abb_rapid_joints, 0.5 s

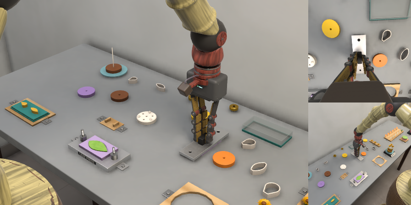R joints 1 33 29 81 0 36 -3, 654 -15 37, 0 0 -100, 3 -100 0, 16. Torso joints 263. Base. Camera -143 -642 737, 60 61 -51, 70 -71 -3
MoveAbsJ [1.4,33.3,29.4,80.9,-0.2,36.3,-3.1], vmax, fine, tool0;
g_MoveTo 15.5;
Set_torso [262.6];
Set_base [0.0,0.0,0.0];

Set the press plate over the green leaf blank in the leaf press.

MoveAbsJ [1.2,30.0,28.7,82.6,-0.3,38.7,-3.8], vmax, fine, tool0;
g_MoveTo 8.9;
